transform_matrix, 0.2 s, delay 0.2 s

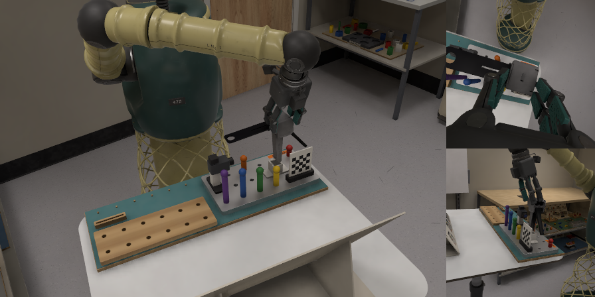R 661 250 221, -38 -1 -93, -22 97 7, 55. Camera 1524 -30 785, -80 11 -59, 18 98 -6
matrix: -0.901 -0.216 -0.376 0.661 -0.227 0.974 -0.014 0.250 0.369 0.073 -0.926 0.221; gripper: 0.055

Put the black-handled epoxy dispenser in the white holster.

matrix: -0.894 -0.223 -0.389 0.662 -0.230 0.973 -0.028 0.249 0.384 0.064 -0.921 0.218; gripper: 0.038
